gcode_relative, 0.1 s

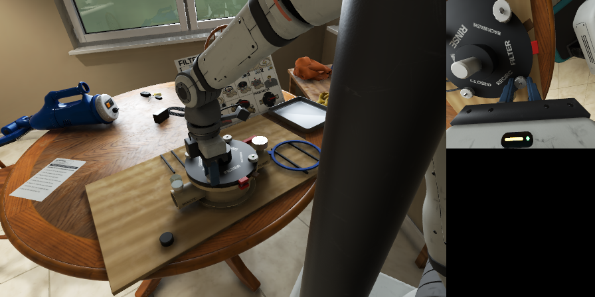R 133 463 127, -1 0 -100, -52 -86 0, 26. Base. Camera -214 145 529, 64 51 -57, 56 -82 -10

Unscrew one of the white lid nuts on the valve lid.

G91 G1 X0.0 Y0.1 Z0.0 A-0.4 B-0.1 C11.6 S14.1
